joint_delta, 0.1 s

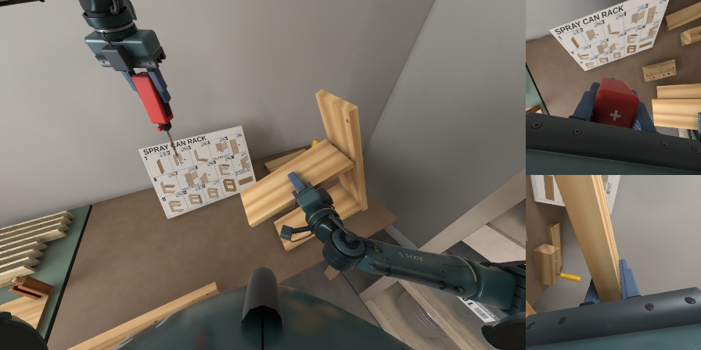R joints 37 47 -73 132 -38 -61 -35, 464 -88 303, 95 31 -3, -12 46 88, 18. L joints 130 40 -111 80 -71 89 -149, 546 254 498, 26 -1 -97, -7 -100 -1, 42. Torso joints 482. Base. Head 0 42. Camera 114 0 637, 74 0 -67, 0 -100 0

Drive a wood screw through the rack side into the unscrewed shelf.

R526489447487469479370482 L502502501503500501501490 B500500500
